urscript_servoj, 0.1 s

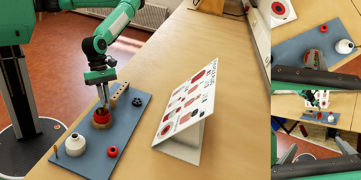R joints 17 71 17 140 -60 70 -12, 371 -232 366, 27 80 -54, 94 -34 -4, 110. L joints 109 56 -120 114 -116 58 70, 625 300 146, 50 2 -86, 4 -100 1, 9. Torso joints 772. Camera 1153 49 652, -65 47 -60, 50 86 13
servoj([0.3001, 1.2358, 0.2896, 2.4425, -1.0498, 1.2241, -0.2056]) # right
rq_move(0) # right
servoj([1.8977, 0.9853, -2.1030, 1.9975, -2.0291, 1.0172, 1.2202]) # left
rq_move(235) # left
set_torso([0.772])

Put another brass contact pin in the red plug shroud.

servoj([1.8810, 0.9847, -2.1046, 1.9949, -2.0476, 1.0079, 1.2293]) # left
rq_move(255) # left
